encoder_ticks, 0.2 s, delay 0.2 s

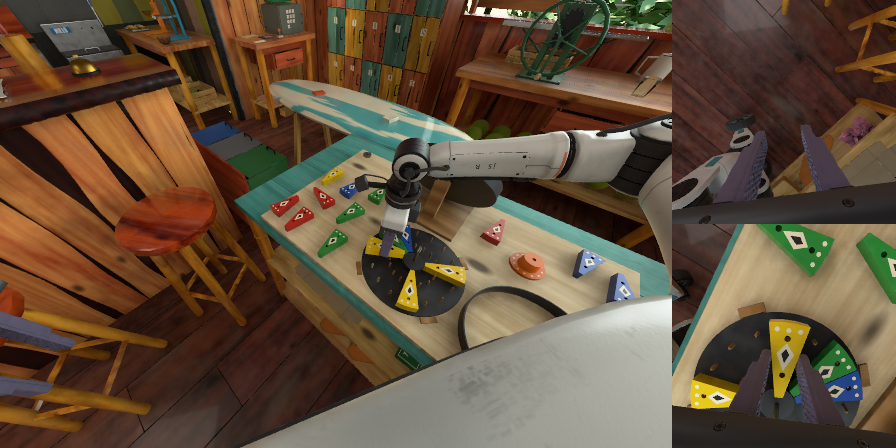R joints 88 55 -103 108 -96 76 2, 432 -259 74, 0 0 -100, 79 -62 0, 34. L joints 51 81 -42 128 91 -101 -52, 330 349 183, 0 0 -100, 99 -13 0, 45. Torso joints 391. Base. Head -18 49. Camera 144 -24 557, 63 -21 -75, -31 -95 0
3051,2674,876,3278,960,2916,2072,34,2626,2965,1566,3506,3084,903,1453,45,391,0,0,2048,1840,2603

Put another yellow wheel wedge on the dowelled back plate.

3025,2668,867,3267,938,2891,2072,0,2626,2965,1566,3506,3084,903,1454,45,391,0,0,2048,1841,2603
